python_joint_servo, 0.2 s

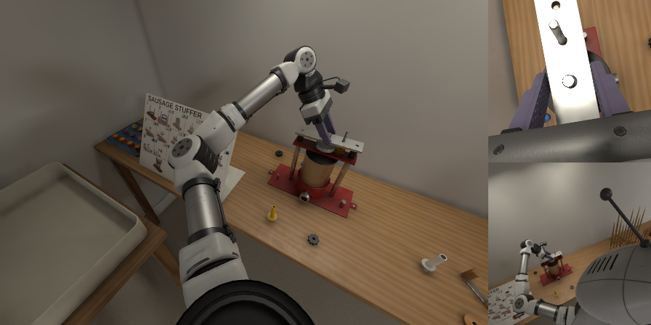R joints -25 87 66 83 65 95 56, 732 -245 255, -29 -50 -81, -86 50 0, 44. Torso joints 601. Base. Camera 252 1 615, 71 1 -70, 1 -100 0
arm.servo_j([-0.432, 1.519, 1.147, 1.441, 1.133, 1.665, 0.981])
arm.gripper.move(0.044)
torso.move(0.601)
base.move(0.000, 0.000, 0.000)

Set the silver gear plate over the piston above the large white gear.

arm.servo_j([-0.436, 1.508, 1.155, 1.448, 1.141, 1.657, 0.985])
arm.gripper.move(0.034)
